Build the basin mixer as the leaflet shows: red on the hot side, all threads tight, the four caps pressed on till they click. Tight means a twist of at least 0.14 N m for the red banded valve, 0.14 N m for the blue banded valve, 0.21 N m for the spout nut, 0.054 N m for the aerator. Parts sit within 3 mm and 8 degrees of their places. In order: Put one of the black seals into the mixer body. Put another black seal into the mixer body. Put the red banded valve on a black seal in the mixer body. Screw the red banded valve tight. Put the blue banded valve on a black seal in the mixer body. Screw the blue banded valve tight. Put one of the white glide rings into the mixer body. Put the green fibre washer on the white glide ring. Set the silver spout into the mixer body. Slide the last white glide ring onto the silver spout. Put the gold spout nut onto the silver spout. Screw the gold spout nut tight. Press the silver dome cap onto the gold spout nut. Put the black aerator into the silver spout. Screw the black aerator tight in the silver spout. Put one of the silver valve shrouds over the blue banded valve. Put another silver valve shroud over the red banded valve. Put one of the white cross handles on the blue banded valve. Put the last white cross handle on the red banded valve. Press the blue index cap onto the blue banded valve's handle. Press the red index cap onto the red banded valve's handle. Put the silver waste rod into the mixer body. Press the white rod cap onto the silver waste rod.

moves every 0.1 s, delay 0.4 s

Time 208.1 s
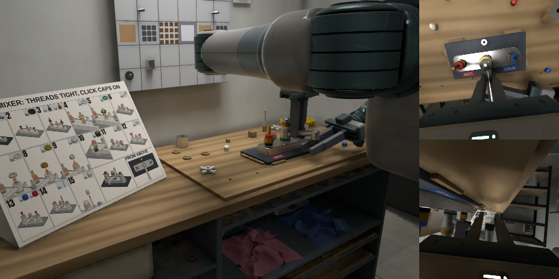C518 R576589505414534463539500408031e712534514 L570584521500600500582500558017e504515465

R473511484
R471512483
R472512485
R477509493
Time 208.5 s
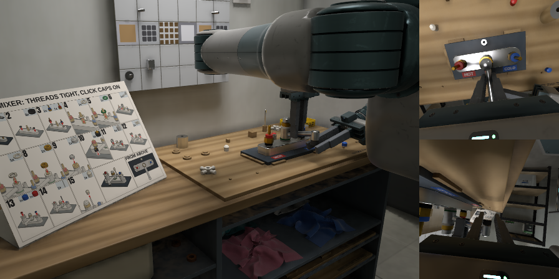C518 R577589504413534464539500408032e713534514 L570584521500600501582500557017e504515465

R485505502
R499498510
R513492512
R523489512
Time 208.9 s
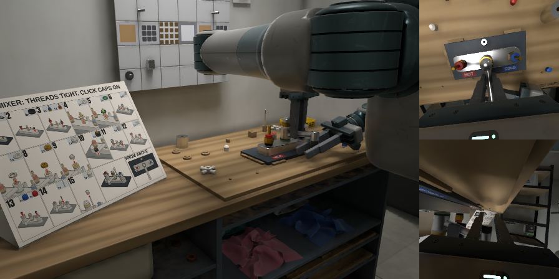C518 R568592500413534464539500408032e706539517 L570584520500600500582500557017e504515465

R527487513e520485491
R528486513e521484490
R527487512
R522489503
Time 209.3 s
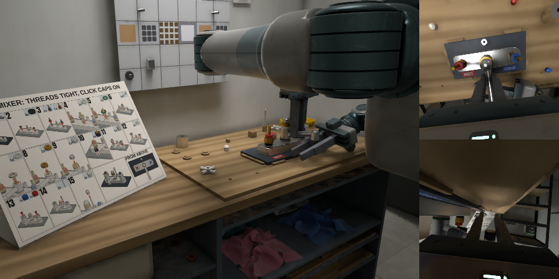C518 R566593501414534463539500408031e704540518 L570584521501600500582500558017e504515465

R515493494
R500499487
R487505485
R477508485
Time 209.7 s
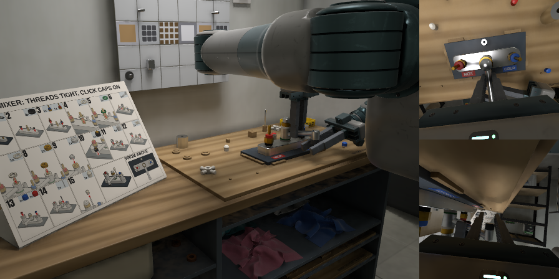C518 R575589505414534463539500408032e711535515 L570584521500600500582500558017e504515465

R473511484
R471512483
R472512485
R477509493
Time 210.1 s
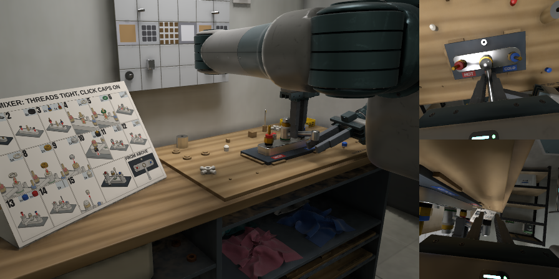C518 R577588504413534464539500408032e713534514 L570584520499600501582500557017e504515465

R485505503
R499499509
R512492512
R523489512
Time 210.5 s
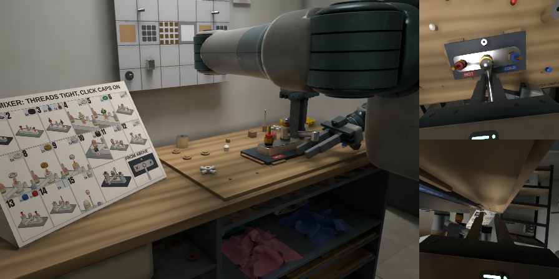C518 R568591500413534464539500408032e705538517 L570584520500600500582500557017e504515465

R527487513
R528486513
R527487512500501500500
R521490507500506500500
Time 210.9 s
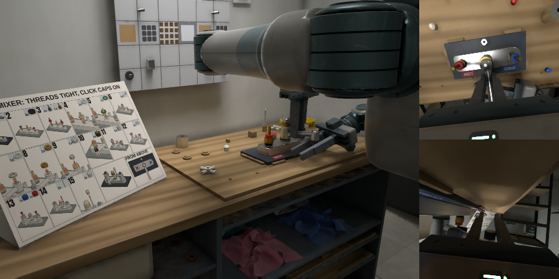C518 R566592501414534463539500408031e703539518 L570584521501600500582500558017e504515465

R514494501500510500500
R507496497500510500500
R503498496
hold
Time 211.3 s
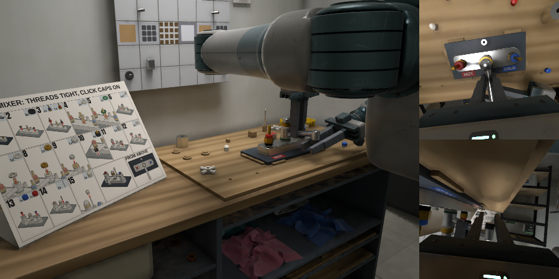C518 R575588505413534464539500408031e713535513 L570584521500600500581500558017e505515465

hold
hold
hold
R500499499500500500469
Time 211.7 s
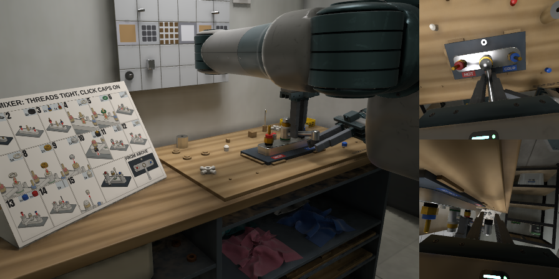C518 R578587506410534472530500405031e716533511 L570584521500600500582500557017e504515465

hold
hold
hold
hold
hold
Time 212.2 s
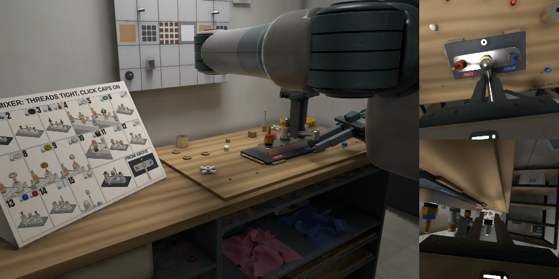C518 R578588506410534472529500404023e717533511 L570584521500600500582500557017e504515465

R500499498500495500500
R500499498500490500500e491501508
R500499497500486500500
R500499497500485500500
R500499497500484499500
R500499497501484499500
hold
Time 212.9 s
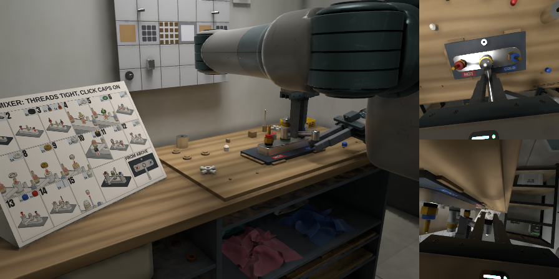C518 R578588505412534467535500406023e715533512 L570584521500600500582500558017e504515465

R499499498500493500500
hold
hold
hold
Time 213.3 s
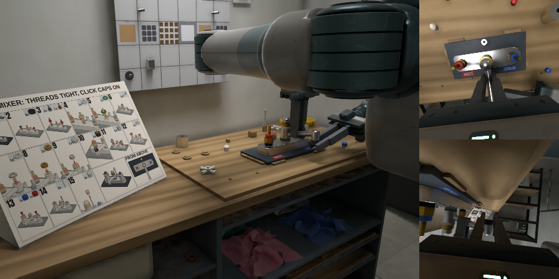C518 R579588505419534453550500413023e710535516 L570584521500600500582500558017e504515465

hold
hold
hold
R499499498
